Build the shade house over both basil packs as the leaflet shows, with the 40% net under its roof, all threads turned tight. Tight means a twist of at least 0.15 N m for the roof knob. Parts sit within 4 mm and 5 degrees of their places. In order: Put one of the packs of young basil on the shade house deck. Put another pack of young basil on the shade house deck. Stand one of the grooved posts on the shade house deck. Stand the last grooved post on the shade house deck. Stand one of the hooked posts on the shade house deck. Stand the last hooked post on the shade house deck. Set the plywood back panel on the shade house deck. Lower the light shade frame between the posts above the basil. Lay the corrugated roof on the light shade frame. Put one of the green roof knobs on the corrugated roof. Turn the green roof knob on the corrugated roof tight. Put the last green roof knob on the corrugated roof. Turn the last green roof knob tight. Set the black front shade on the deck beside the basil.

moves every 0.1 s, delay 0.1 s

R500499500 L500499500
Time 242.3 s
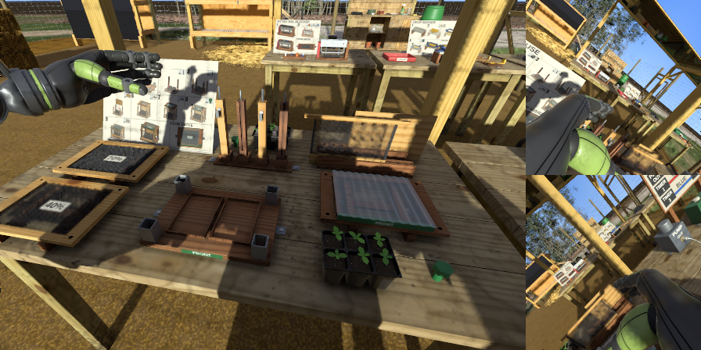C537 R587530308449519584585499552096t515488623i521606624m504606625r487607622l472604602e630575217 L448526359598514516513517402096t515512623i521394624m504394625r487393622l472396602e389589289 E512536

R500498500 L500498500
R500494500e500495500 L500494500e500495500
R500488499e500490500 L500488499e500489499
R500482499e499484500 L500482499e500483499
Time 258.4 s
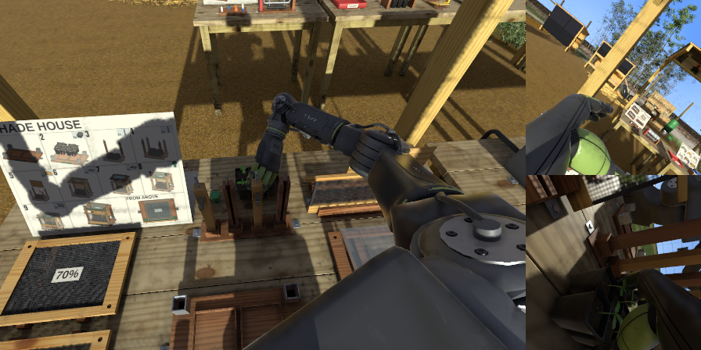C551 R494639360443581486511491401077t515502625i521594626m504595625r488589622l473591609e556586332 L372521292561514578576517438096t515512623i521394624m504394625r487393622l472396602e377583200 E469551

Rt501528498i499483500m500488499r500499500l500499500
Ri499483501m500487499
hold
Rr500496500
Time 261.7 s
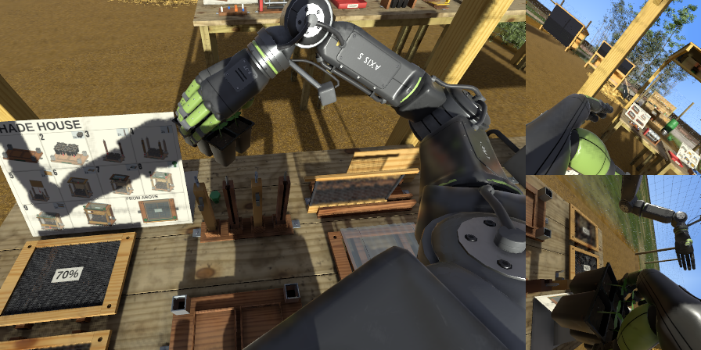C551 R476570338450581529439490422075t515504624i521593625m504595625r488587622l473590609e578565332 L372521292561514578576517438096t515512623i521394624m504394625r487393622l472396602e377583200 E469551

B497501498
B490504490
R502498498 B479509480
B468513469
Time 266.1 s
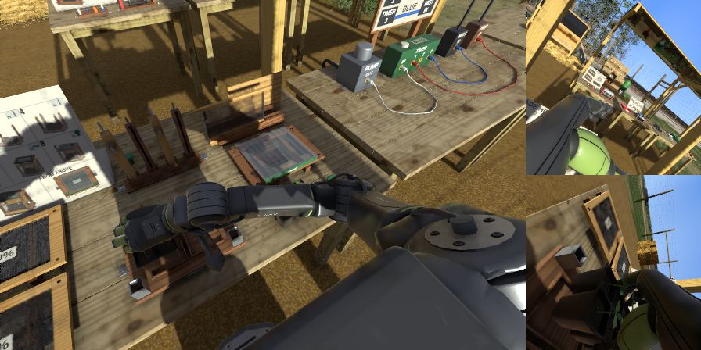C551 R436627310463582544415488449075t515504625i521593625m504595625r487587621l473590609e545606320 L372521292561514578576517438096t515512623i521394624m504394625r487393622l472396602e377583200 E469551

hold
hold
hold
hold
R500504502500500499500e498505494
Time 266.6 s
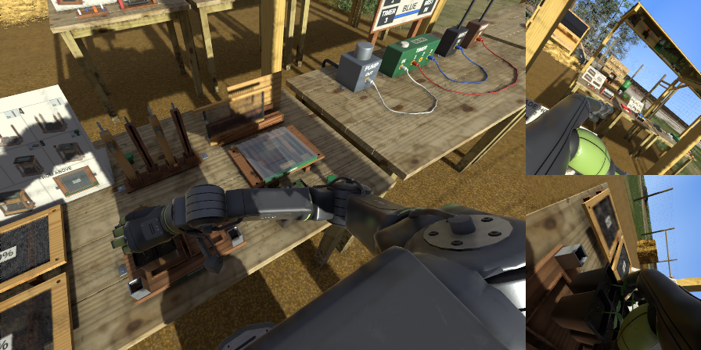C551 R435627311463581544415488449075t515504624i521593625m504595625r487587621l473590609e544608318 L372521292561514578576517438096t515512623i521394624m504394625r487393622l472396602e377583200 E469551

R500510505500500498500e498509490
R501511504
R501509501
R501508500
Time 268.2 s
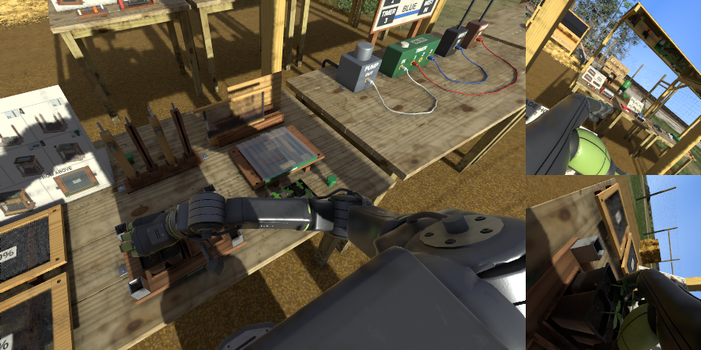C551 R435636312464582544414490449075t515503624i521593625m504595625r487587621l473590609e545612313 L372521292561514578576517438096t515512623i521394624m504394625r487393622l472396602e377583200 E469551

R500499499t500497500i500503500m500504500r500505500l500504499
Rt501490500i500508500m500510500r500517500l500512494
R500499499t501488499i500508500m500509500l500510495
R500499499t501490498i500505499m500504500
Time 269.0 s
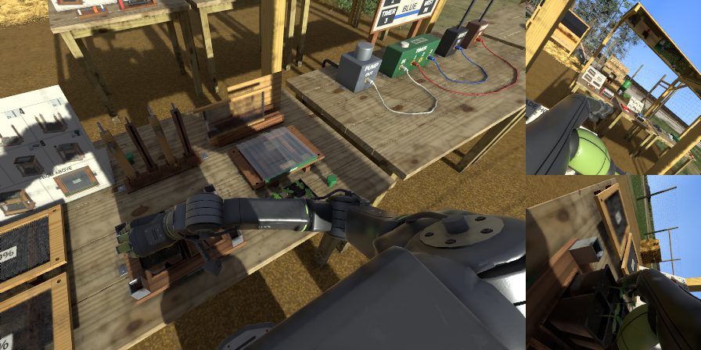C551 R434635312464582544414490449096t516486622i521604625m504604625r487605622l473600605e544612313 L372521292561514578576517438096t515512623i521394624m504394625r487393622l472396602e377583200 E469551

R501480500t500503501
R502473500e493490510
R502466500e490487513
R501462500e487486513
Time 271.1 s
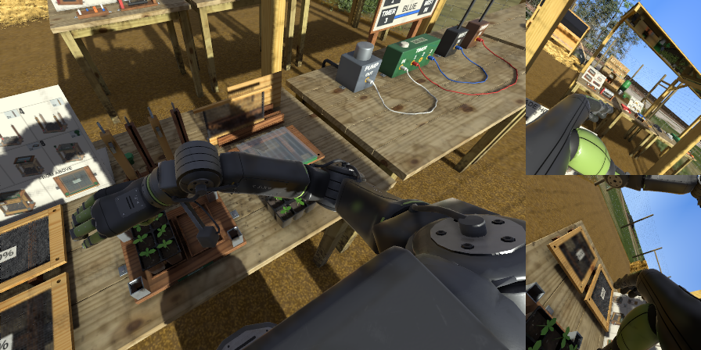C551 R432603302449583521425469441096t515489623i521604625m504604625r487605622l472603603e539601324 L372521292561514578576517438096t515512623i521394624m504394625r487393622l472396602e377583200 E469551

R501477486482493511500e512496504
R502472489480495512500e512495504
R503467493478497513500e513494504
R504464499477499514500e515495504
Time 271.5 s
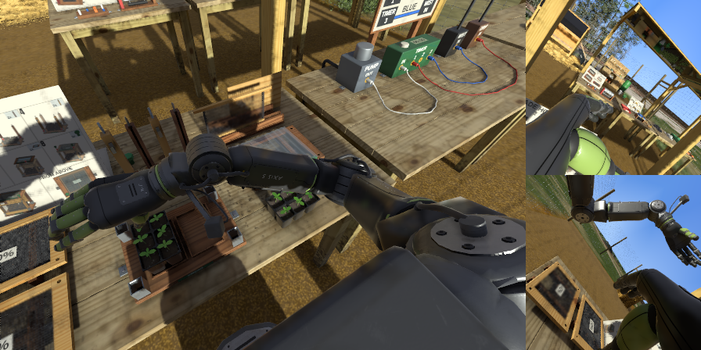C551 R431592296434575494438442448096t515489623i521604625m504604625r487605622l472603603e544599326 L372521292561514578576517438096t515512623i521394624m504394625r487393622l472396602e377583200 E469551

R504459507475502515500e515494504
R505458515474505515500e515494503
R506458525473508514500e516493503
R507459536471511514500e516493502
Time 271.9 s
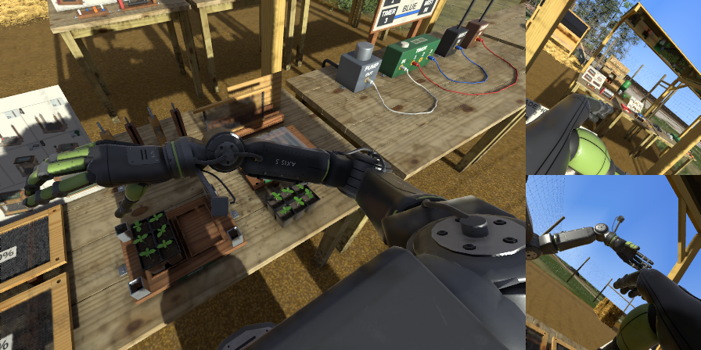C551 R432573300419552473452415478096t515489623i521604625m504604625r487605622l472603603e551596327 L372521292561514578576517438096t515512623i521394624m504394625r487393622l472396602e377583200 E469551

R509462547470515513500e517493502
R511468558470519511500e517494501
R515473567470522510500e517494500
R520481576470525508500e517493500
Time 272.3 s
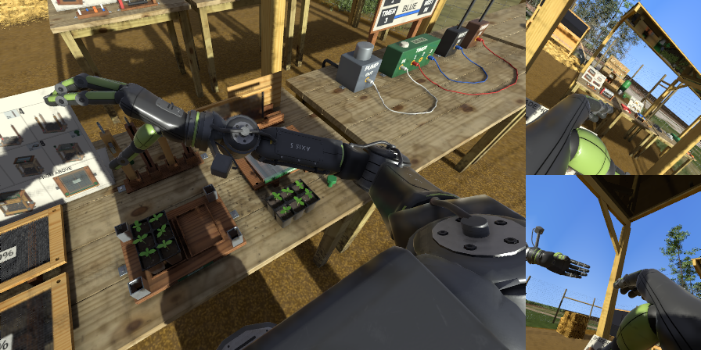C551 R436557323406525478470409527096t515489623i521604625m504604625r487605622l472603603e558593328 L372521292561514578576517438096t515512623i521394624m504394625r487393622l472396602e377583200 E469551

R527490582470528506500e517493499
R534500582470529504500e517493499
R541508580470530503500
R546515574472530501500
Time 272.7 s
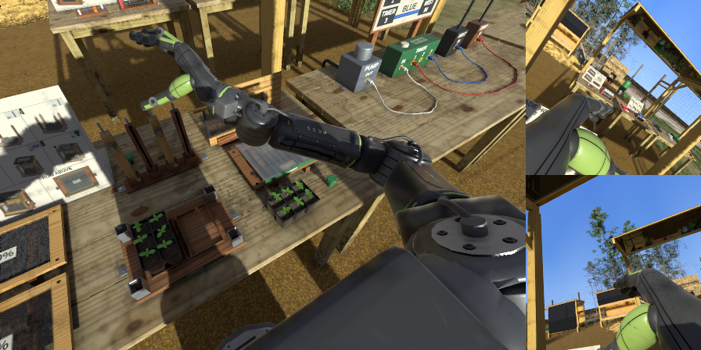C551 R448554359401513510498431572096t515489623i521604625m504604625r487605622l472603603e566589328 L372521292561514578576517438096t515512623i521394624m504394625r487393622l472396602e377583200 E469551

R550520565474529500500
R552523554475527499500
R552525544476525498500
R551526535478523497500
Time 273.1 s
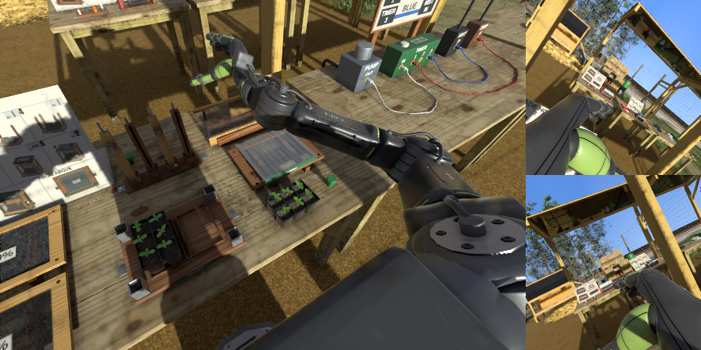C551 R470563387413524542532463587096t515489623i521604625m504604625r487605622l472603603e573586327 L372521292561514578576517438096t515512623i521394624m504394625r487393622l472396602e377583200 E469551

R549526526480521497500
R545524518481519497500
R540521512483516496500
R534518507486513496500
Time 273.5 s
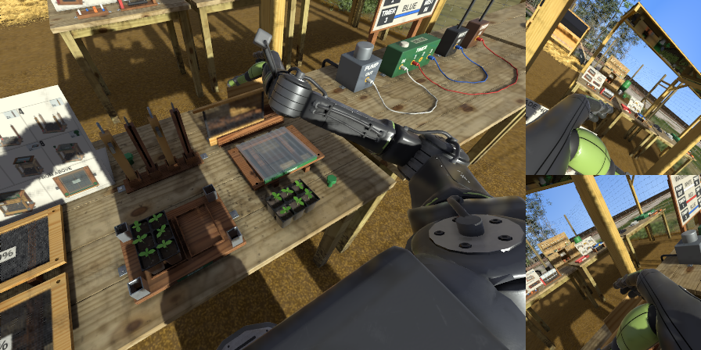C551 R491575398429542556556487582096t515489623i521604625m504604625r487605622l472603603e578584326 L372521292561514578576517438096t515512623i521394624m504394625r487393622l472396602e377583200 E469551

R529515504488511497500
R524512501490509498500
R518509500492507498500
R512505499495504498500
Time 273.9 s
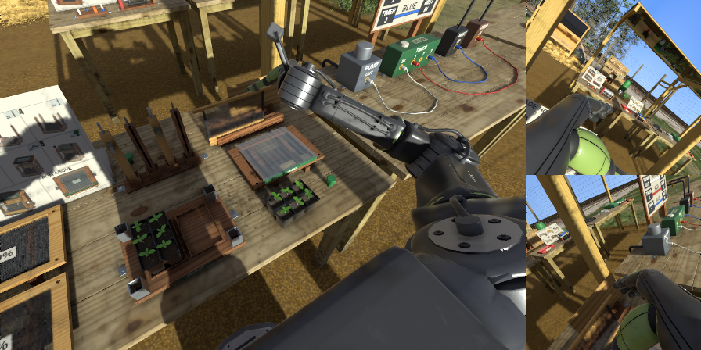C551 R503583399439555558568498573096t515489623i521604625m504604625r487605622l472603603e581582325 L372521292561514578576517438096t515512623i521394624m504394625r487393622l472396602e377583200 E469551

R507501499498502499500
R503500499499501500500
hold
hold
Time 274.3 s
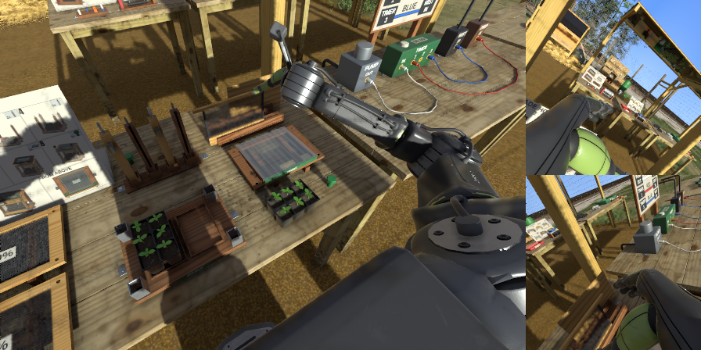C551 R505584399442558557570500571096t515489623i521604625m504604625r487605622l472603603e582582325 L372521292561514578576517438096t515512623i521394624m504394625r487393622l472396602e377583200 E469551

hold
B500494500
B501482500
B501468500
B502458500
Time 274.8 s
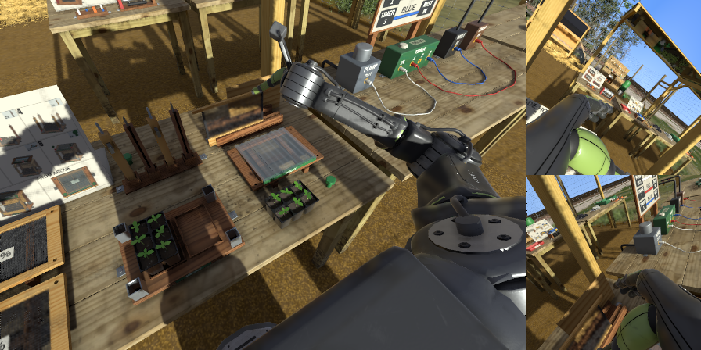C551 R506583399442558558570499571096t515489623i521604625m504604625r487605622l472603603e583582326 L372522292561513578576517438096t515512623i521394624m504394625r487393622l472396602e379583202 E470551

B502455500
B502460500
B501473501
B500489501
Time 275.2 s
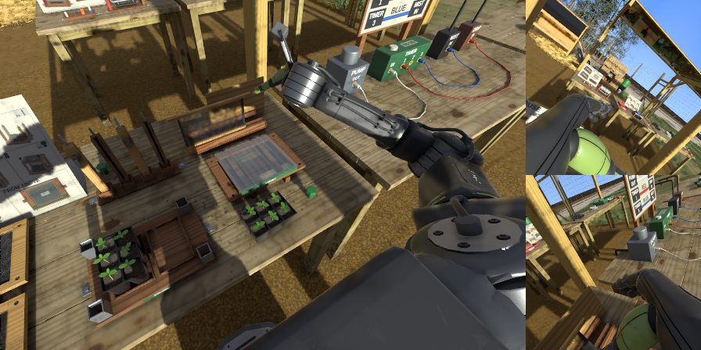C551 R505585399441558557570501571096t515489623i521604625m504604625r487605622l472603603e580582323 L372520292561514578576517438096t515512623i521394624m504394625r487393622l472396602e375583199 E469551

hold
hold
hold
hold
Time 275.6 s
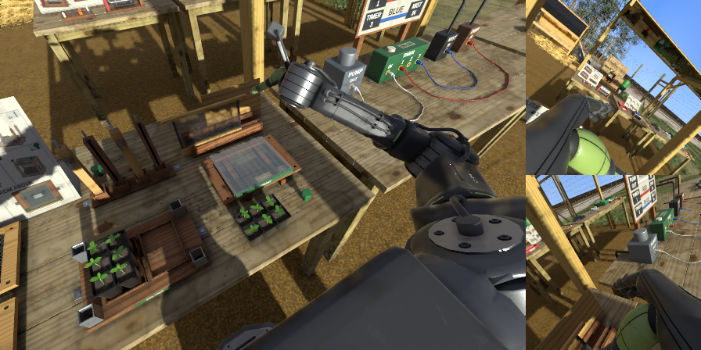C551 R504583399442558557570500572096t515489623i521604625m504604625r487605622l472603603e581582325 L371522291561513578576517438096t515512623i521394624m504394625r487393622l472396602e377584200 E469551

hold
hold
hold
hold
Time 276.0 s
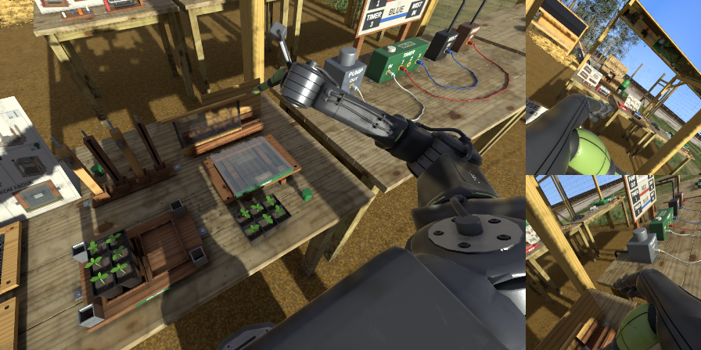C551 R505584399442558557570500571096t515489623i521604625m504604625r487605622l472603603e581582324 L372521292561514578576517438096t515512623i521394624m504394625r487393622l472396602e376583200 E469551

L508507501504503503500
L519515505507505507500
L526521508510507509500
L530523509512509510500
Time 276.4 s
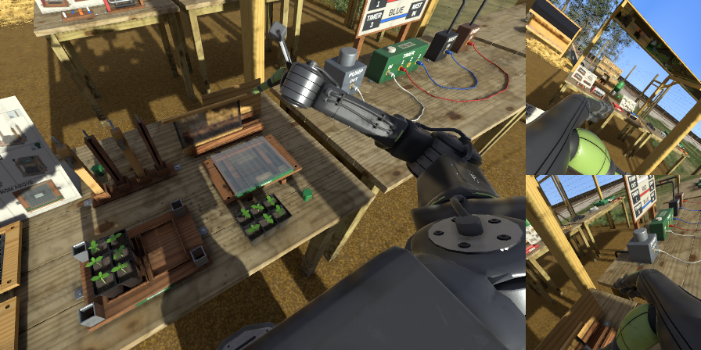C551 R505584399442558557570500571096t515489623i521604625m504604625r487605622l472603603e582582325 L376525293563513577573524436096t515512623i521394624m504394625r487393622l472396602e379588202 E469551

L531525509513509511500
L531525509512509512500
R501499499 L532526509512510512500
L532526509513510512500
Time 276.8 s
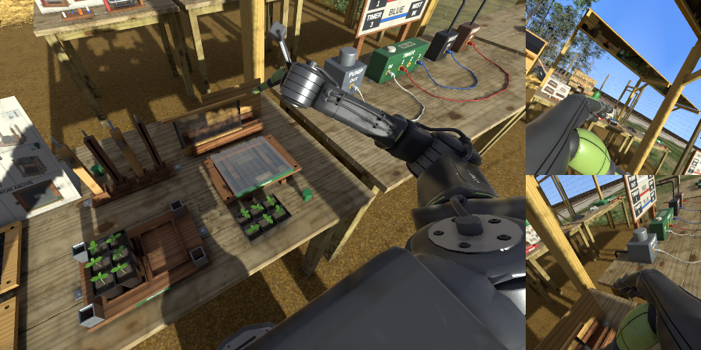C551 R505584399442558557570500571096t515489623i521604625m504604625r487605622l472603603e581582325 L388536297570511570559546434096t515512623i521394624m504394625r487393622l472396602e389603207 E469551

L532526509513509511500
L532525510512509511500
L533526510512509512500
L532526509513509512500
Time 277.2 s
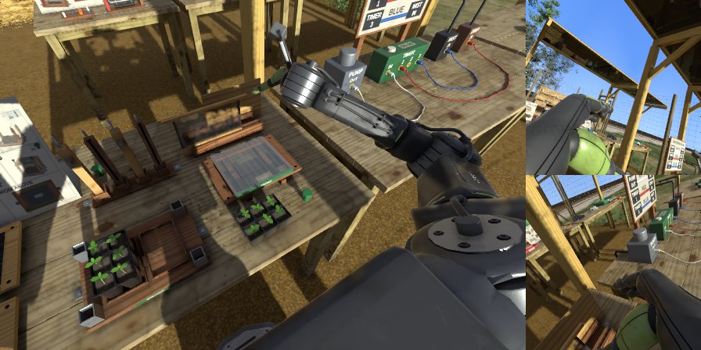C551 R505584399442558557570500571096t515489623i521604625m504604625r487605622l472603603e581582325 L402547301578512562540567437096t515512623i521394624m504394625r487393622l472396602e402615215 E469551

L532525508513509512500
L531525508512509512500
L531525508512509512500
L531525508512509512500e515504511
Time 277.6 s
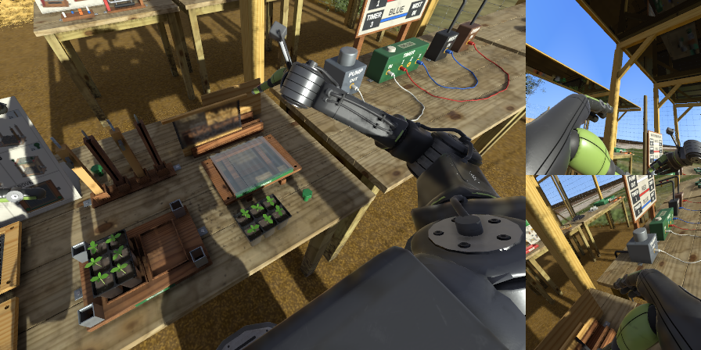C551 R505584399442558557570500571096t515489623i521604625m504604625r487605622l472603603e581582325 L416559305583515554519583447096t515512623i521394624m504394625r487393622l472396602e413621222 E469551

L531524507512508512500e507502507
L530524507513508512500e502500504
L529524507513509512500e499498506
L529523506512509512500e497496507
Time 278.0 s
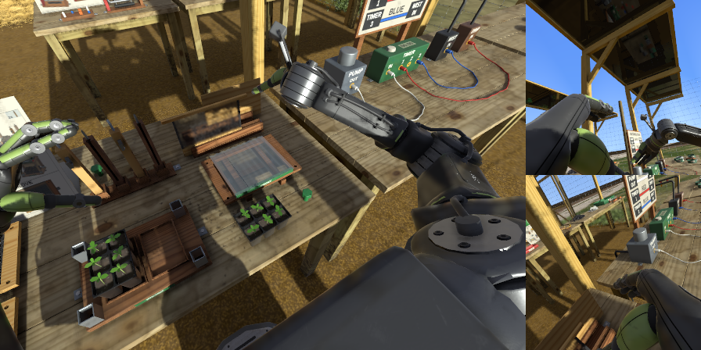C551 R505584399442558557570500571096t515489623i521604625m504604625r487605622l472603603e581582324 L430571309586521546497593463096t515512623i521394624m504394625r487393622l472396602e418622225 E469551

L529523506512508512500e497496508
L529523506512508512500e495495509
L529522506512509511500e494494511
L528521505512509511500e493492512
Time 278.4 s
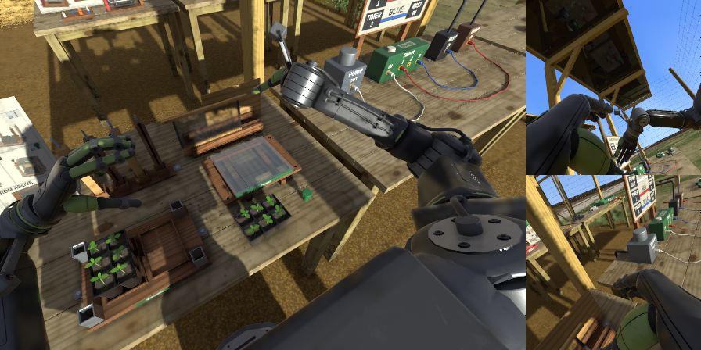C551 R505584399442558557570500571096t515489623i521604625m504604625r487605622l472603603e581582324 L443581312587529539476595482096t515512623i521394624m504394625r487393622l472396602e417620229 E469551

L527520505513508512500e494492513
L526521504513508512500e498493515
L526520504512509512500e496491516
L526519504512509512500e491487516
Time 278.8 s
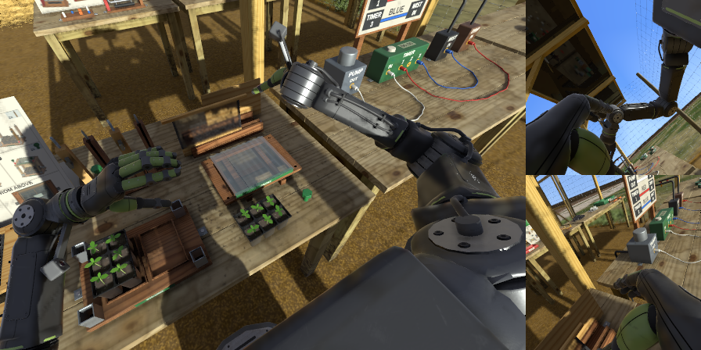C551 R505584399442558557570500571096t515489623i521604625m504604625r487605622l472603603e581582324 L456591315586537534459591504096t515512623i521394624m504394625r487393622l472396602e415617234 E469551

L524518504512508512500e491487516
L523518504512508511500e499490518
L523517504513508511500e505492519
L523516503513509511500
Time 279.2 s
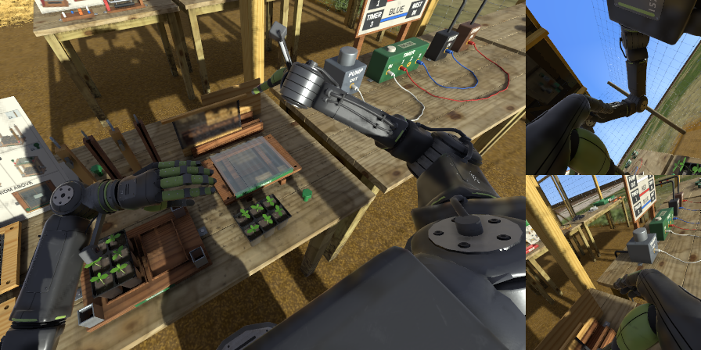C551 R505584399442558557570500571096t515489623i521604625m504604625r487605622l472603603e581582324 L467600317583546531446580526096t515512623i521394624m504394625r487393622l472396602e413613241 E469551

L522515503512509512500
L521515503512508512500
L520514503512508512500
L520513503513509511500
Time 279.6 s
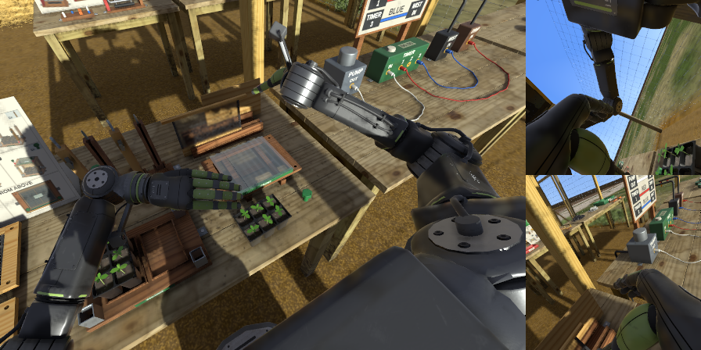C551 R505584399442558557570500571096t515489623i521604625m504604625r487605622l472603603e581582324 L476608319578555530438563547096t515512623i521394624m504394625r487393622l472396602e416610249 E469551

L519513503513509511500
L518512503512508512500
L517511502512508512500
L515511502512509511500
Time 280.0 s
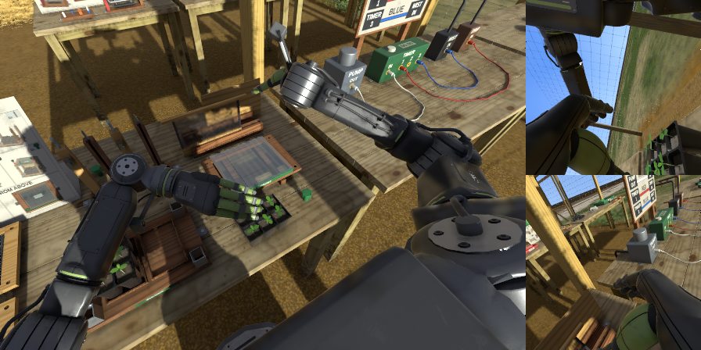C551 R505584399442558557570500571096t515489623i521604625m504604625r487605622l472603603e581582324 L485614321572562531436541565096t515512623i521394624m504394625r487393622l472396602e420606256 E469551

L514509502512509511500
L513508502512509511500
L510506501510507510500e499487512
L507504501508505507500e494486510
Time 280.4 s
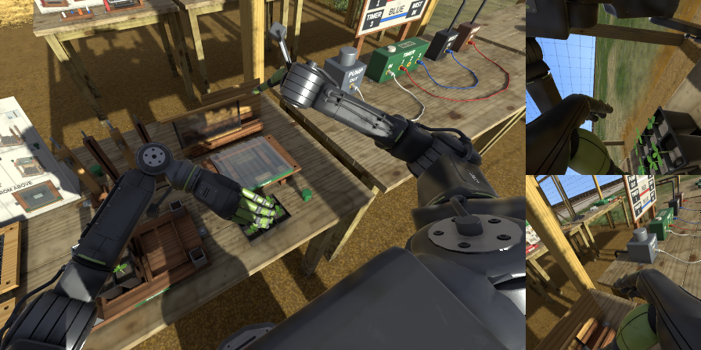C551 R505584399442558557570500571096t515489623i521604625m504604625r487605622l472603603e581582324 L491619323565568533441518579096t515512623i521394624m504394625r487393622l472396602e423602261 E469551

L503501500504503504500e497491505
L500499498501501501500
hold
hold
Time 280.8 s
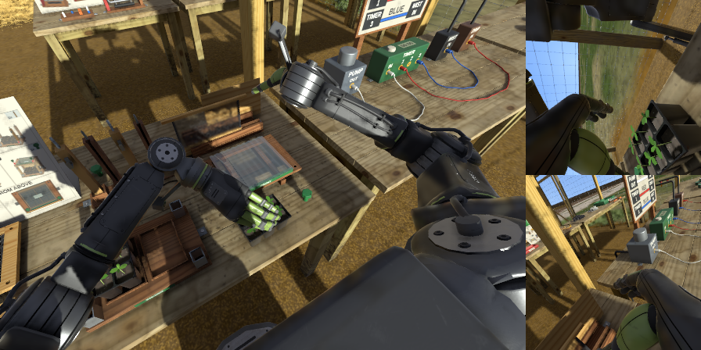C551 R505584399442557557570500571096t515489623i521604625m504604625r487605622l472603603e581582324 L493621324562570535444508583096t515512623i521394624m504394625r487393622l472396602e421599264 E469551

L500499499
hold
L503505501e500496503
L507517506500499499500e502493506
L509526509e505492508
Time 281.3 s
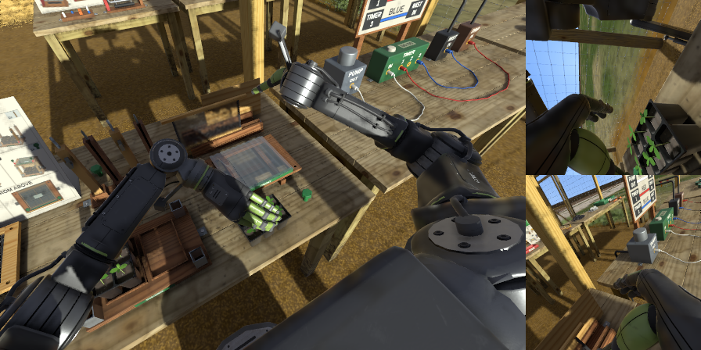C551 R505584399442558557570500571096t515489623i521604625m504604625r487605622l472603603e581582324 L494623324562570535444508583096t515512623i521394624m504394625r487393622l472396602e421598264 E469551

L508529508e507493508
L505528505e506495507
L501524502e503496503
L499516499e502498502
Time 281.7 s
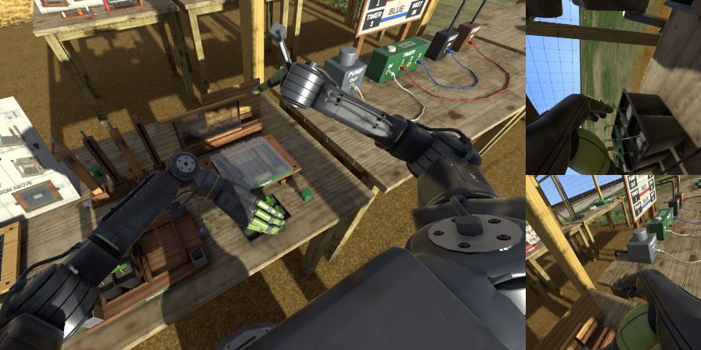C551 R505584399442558557570500571096t515489623i521604625m504604625r487605622l472603603e581582324 L498635328562570535444509582096t515512623i521394624m504394625r487393622l472396602e423595267 E469551

L499506499e502499501
Le501499501
hold
hold
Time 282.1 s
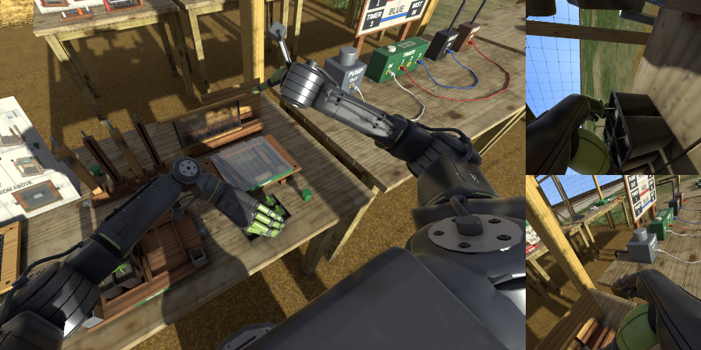C551 R505584399442558557570500571096t515489623i521604625m504604625r487605622l472603603e581582324 L498638328562570535444509582096t515512623i521394624m504394625r487393622l472396602e423595268 E469551

Lt500489501m500512500r500512500l500509504
hold
Lt500487501m500512500r500511500l500506503
Lt500488500m500497500r500512500l501508503
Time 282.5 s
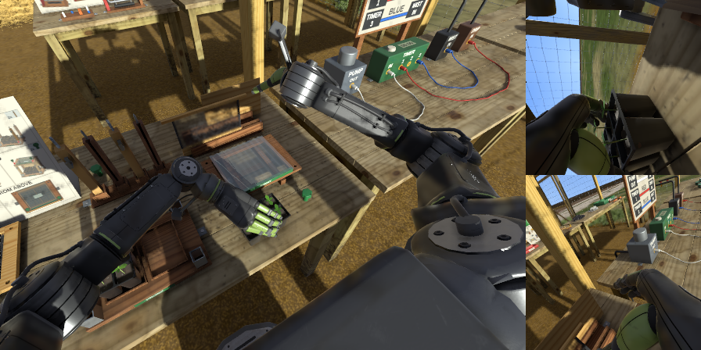C551 R505584399442558557570500571096t515489623i521604625m504604625r487605622l472603603e581582324 L497638328562570535444508582088t515502624i521394624m504404625r488404622l472404606e423595268 E469551

L500499498t500495501i500503501m500502500r500499500l501500500
Lt500486501i500509503m500507500l500498499
Lt500477500i500515504m500513500
Lt501473499i500514504
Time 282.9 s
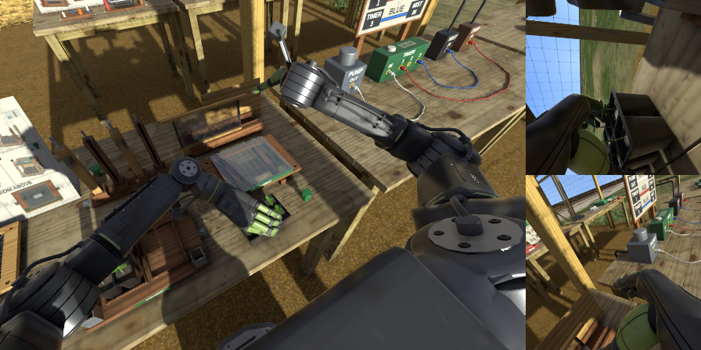C551 R505584399442557557570500571096t515489623i521604625m504604625r487605622l472603603e581582324 L497638328562570535444509582082t516497625i521396625m504403625r487405622l472404606e423595267 E469551

Lt500472498i500515503m501513499r500501500l500501501
hold
hold
Lt500471498i500514503m500511500
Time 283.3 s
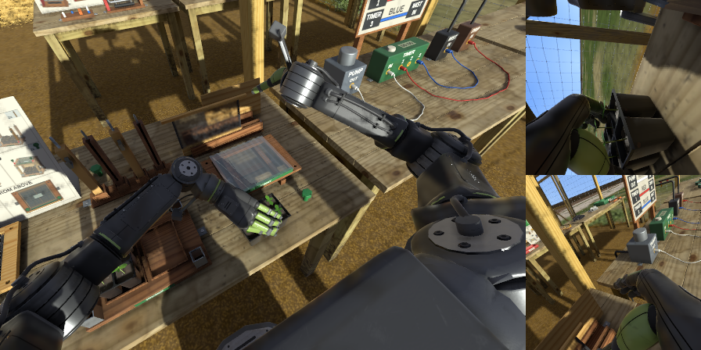C551 R505584399442557557570500571096t515489623i521604625m504604625r487605622l472603603e581582324 L498638328563570535444509582081t515498625i521398625m504406625r488406622l472405607e423595268 E469551

hold
L499495499
L499486499e493489504
L499480499e489483506
L500477499501499500500t501474496i501516501m500508499r500505500l500504502e489483506
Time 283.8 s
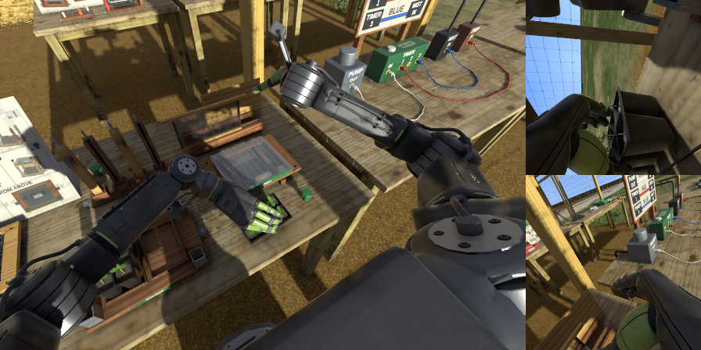C551 R505584399442557557570500571096t515489623i521604625m504604625r487605622l472603603e581582324 L497635328563570535444509582069t515491625i519401626m504411625r488406622l472405607e422593268 E469551

L500481498t501473495i500514500m501511499r500507500l500506502
L500489498i500514499m501512498r500507500l500506502
Li499514500m501513499
Lt501480497i498513501m501510499
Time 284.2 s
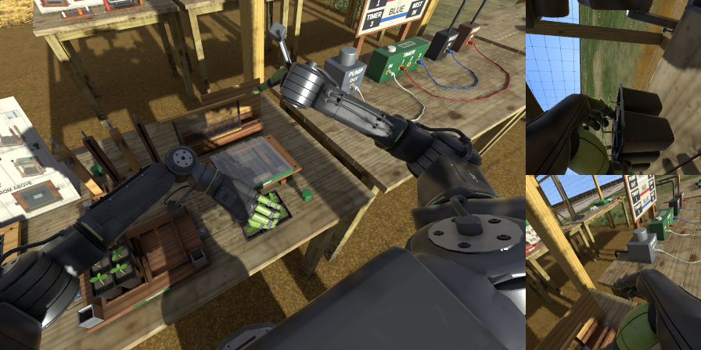C551 R505584399442558557570500571096t515489623i521604625m504604625r487605622l472603603e581582324 L498629328562570536443508582062t515486624i522405626m503413625r488412622l472411609e418588269 E469551

Lt500485498i498510501m501506500
Lt500490499i499508501m501504500
L499498498t500493499i499506500
L499497497t500494499i499505500
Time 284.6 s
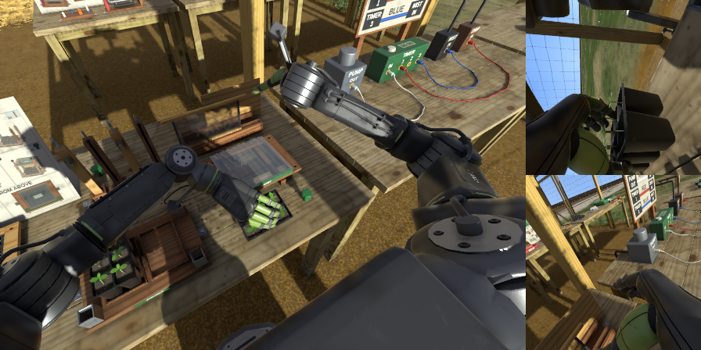C551 R505584399442558557570500571096t515489623i521604625m504604625r487605622l472603603e581582324 L498629328562569536443508582062t515487625i522405626m503414625r488414622l472412609e418588269 E469551

Lt500491499i498506500
hold
Lt500490499
Li499506501
R500499497500499500500t500499500i500501500m500502500r500502500l500501499 L499497497
